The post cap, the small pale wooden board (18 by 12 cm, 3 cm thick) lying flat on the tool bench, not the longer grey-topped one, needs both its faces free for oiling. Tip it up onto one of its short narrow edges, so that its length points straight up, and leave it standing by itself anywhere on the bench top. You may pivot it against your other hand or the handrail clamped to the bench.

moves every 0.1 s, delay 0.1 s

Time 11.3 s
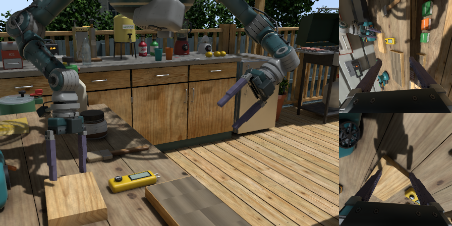C517 R436601438504597476557518580080e401514486 L538569463428561468554579528080e575514534

hold
hold
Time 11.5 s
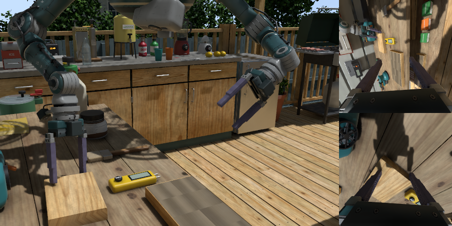C517 R436602438504597476557518580080e402514486 L538569463428561468554579528080e575514534

hold
R500504501
R500507502500501500500
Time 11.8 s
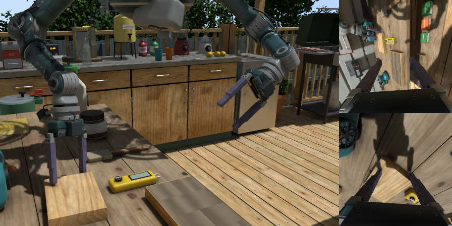C517 R436602438504597476557518580080e402514486 L538569463428561468554579528080e575514534

R501506506500507500500
R502505511501514500500
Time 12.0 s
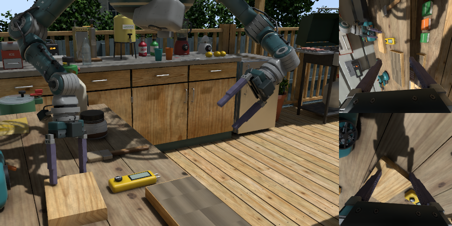C517 R436603438504597475558518580080e402515487 L538569463428561468554579528080e575514534

R503505517502519499500
R504505520502520499500
